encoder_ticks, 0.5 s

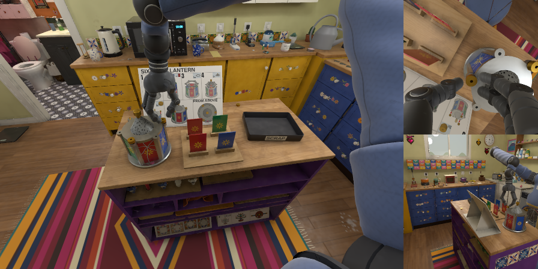R joints 124 20 -110 110 -66 28 66, 670 42 183, -2 10 -100, -44 89 10, 28, tips 0 -26 176, 15 24 178, -15 24 178. Torso joints 573. Camera 137 -18 554, 72 -13 -68, -18 -98 0
3458,2276,802,3300,1297,2367,2795,28,0,-26,176,15,24,178,-15,24,178,573

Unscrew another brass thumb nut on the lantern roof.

3419,2287,852,3300,1246,2346,3395,28,0,-26,176,15,24,178,-15,25,178,572
